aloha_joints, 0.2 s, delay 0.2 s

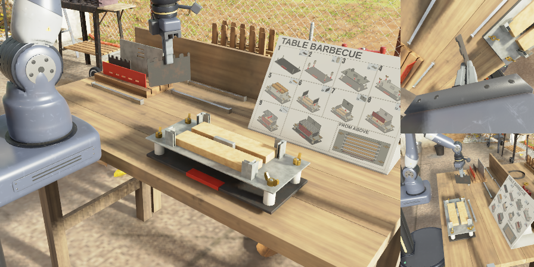R joints 10 19 101 1 56 18, 439 -62 226, 7 0 -100, -47 -88 -4, 3. Torso joints 533. Base. Camera -414 -871 582, 70 56 -45, 63 -77 2
[0.172, 0.334, 1.757, 0.021, 0.979, 0.311, 0.03, 0.533, 0.000, 0.000, 0.000]

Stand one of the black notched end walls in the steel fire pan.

[0.493, 0.262, 1.857, 0.056, 0.946, -0.361, 0.00, 0.533, 0.000, 0.000, 0.000]
